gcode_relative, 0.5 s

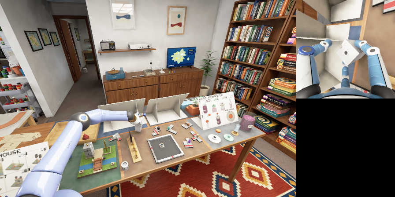R 663 -449 107, 59 -37 -72, -62 36 -70, 62, tips 0 -47 147, 32 17 152, -30 16 152. Base. Camera -205 -280 801, 84 -26 -47, -30 -95 -2

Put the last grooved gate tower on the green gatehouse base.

G91 G1 X-8.3 Y12.5 Z93.1 A3.3 B12.4 C26.9 S46.9
